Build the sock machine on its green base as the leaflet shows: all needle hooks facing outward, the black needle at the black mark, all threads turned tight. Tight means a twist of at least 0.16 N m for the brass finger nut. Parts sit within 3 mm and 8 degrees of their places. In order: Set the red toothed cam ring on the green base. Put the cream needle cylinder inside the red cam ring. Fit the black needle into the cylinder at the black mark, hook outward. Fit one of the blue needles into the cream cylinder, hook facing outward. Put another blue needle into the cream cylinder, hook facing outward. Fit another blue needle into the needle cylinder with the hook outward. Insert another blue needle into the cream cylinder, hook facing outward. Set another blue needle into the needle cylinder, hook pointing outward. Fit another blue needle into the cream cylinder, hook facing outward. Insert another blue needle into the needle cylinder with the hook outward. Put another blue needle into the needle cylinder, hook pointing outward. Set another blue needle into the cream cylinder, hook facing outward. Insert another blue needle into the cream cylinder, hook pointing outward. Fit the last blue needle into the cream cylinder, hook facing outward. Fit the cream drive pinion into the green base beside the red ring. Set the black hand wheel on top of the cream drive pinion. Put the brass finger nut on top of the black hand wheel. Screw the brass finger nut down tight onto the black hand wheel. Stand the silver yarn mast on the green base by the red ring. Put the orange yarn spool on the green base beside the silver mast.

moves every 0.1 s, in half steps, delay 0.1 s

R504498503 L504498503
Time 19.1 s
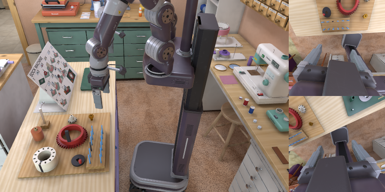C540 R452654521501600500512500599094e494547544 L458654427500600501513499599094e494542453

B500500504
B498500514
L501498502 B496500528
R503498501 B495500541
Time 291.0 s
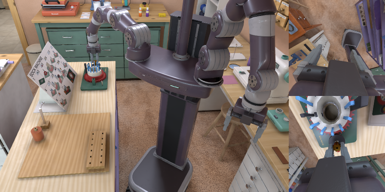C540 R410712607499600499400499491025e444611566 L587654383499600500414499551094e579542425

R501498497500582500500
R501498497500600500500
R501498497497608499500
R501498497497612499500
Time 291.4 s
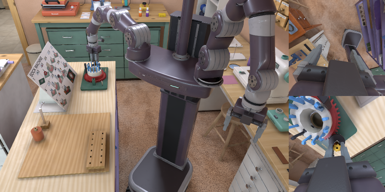C540 R410712607499600500413499550025e444610566 L587654383499600500414499551094e579542425

R501498497498614501500
R501498497498614501500
R501498497498614501500
R503498496498612501500
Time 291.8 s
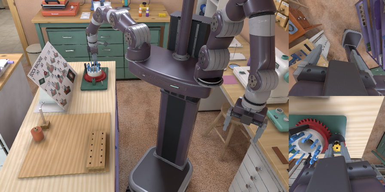C540 R410712607499600500478499598025e444611566 L587654383499600500414499551094e579542425

R503498496496614502500
R503498496496612502500
R503498496496612502500
R502498495496614502500
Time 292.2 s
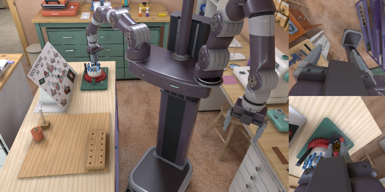C540 R410712607499600501558500582025e444611565 L587654383499600500414499551094e579542425

R502496495496614502500
R502496495496614502500
R502496495496608502500
R500496496497596504500
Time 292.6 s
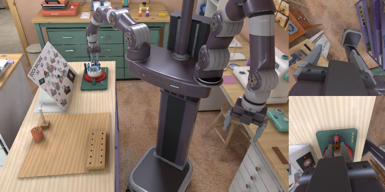C540 R410712607500600500599500513025e444611565 L587654383499600500414499551094e579542425

R500496496499578503500
R500496496499558503500
R500496496499550503500
R500496496499552503500
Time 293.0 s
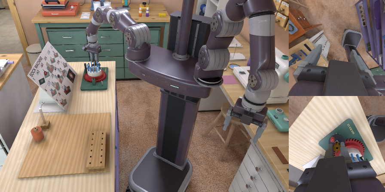C540 R410712607500600500592500461025e444611565 L587654383499600500414499551094e579542425

R500496496499554503500
R500496496499556503500
R500496496499556503500
R500496496499556503500
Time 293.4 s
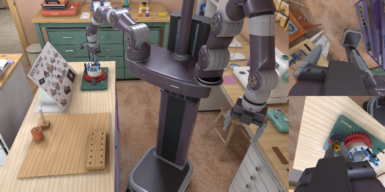C540 R410712607499600500570500428025e444611565 L587654383499600500414499551094e579542425

R500496496498550501500
R500496496498536501500
R501498497500494500500
hold
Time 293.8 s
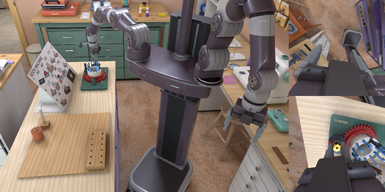C540 R410712607499600500547500412025e444611566 L587654383499600500414499551094e579542425

hold
hold
hold
R501498497500496500511
hold
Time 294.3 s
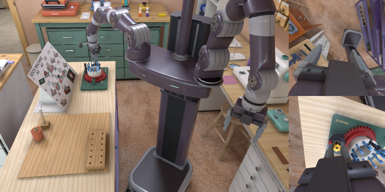C540 R410712607499600500553500415025e444611566 L587654383499600500414499551094e579542425

hold
hold
R502494499
R502478499
